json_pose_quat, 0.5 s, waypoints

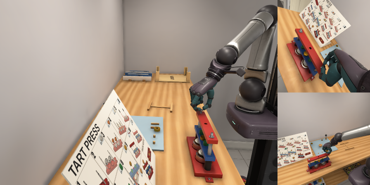R 362 268 148, 0 0 -100, 88 48 0, 4, tips 18 33 106, 18 59 108, 6 45 64, -10 43 57, -22 41 52. Base. Camera 540 1051 488, 8 -94 -32, -100 -9 0
{"arm": {"position": [0.362, 0.268, 0.148], "rotation": [0.001, -0.510, -0.860, 0.002], "gripper": 0.004, "thumb": [0.018, 0.033, 0.106], "index": [0.018, 0.059, 0.108], "middle": [0.006, 0.045, 0.064], "ring": [-0.010, 0.043, 0.057], "little": [-0.022, 0.041, 0.052]}, "base": [0.000, 0.000, 0.000]}

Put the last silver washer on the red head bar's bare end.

{"arm": {"position": [0.362, 0.267, 0.138], "gripper": 0.000, "thumb": [0.018, 0.036, 0.105], "index": [0.018, 0.054, 0.105], "little": [-0.021, 0.041, 0.052]}}
